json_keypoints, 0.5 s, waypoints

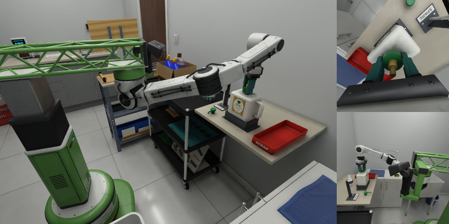R 905 -84 201, 0 0 -100, 30 96 0, 46. Base. Camera 327 -780 553, 19 84 -51, 97 -24 -3
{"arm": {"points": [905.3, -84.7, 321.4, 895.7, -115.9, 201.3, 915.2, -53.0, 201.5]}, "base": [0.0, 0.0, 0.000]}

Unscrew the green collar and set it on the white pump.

{"arm": {"points": [905.9, -84.8, 321.6, 901.6, -124.7, 201.5, 910.6, -44.4, 201.8]}}
